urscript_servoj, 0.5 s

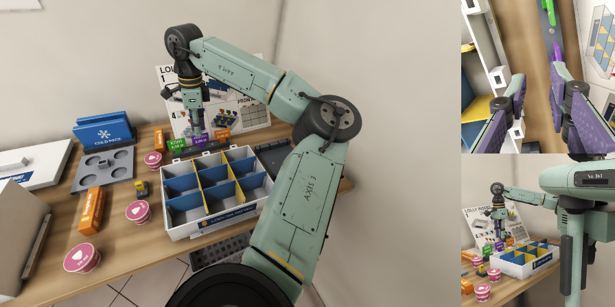R joints 38 107 -74 93 -72 105 -37, 718 98 128, -1 0 -100, 99 12 -1, 24. Torso joints 593. Base. Head -1 44. Camera 238 -1 476, 72 -1 -70, -2 -100 0
servoj([0.6637, 1.8594, -1.2883, 1.6249, -1.2498, 1.8264, -0.6428])
rq_move(204)
set_torso([0.593])
set_base([0.000, 0.000, 0.0000])
set_head([-0.0163, 0.7687])

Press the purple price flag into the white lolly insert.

servoj([0.6192, 1.8523, -1.3353, 1.5407, -1.2905, 1.8021, -0.9160])
set_head([-0.0167, 0.7658])
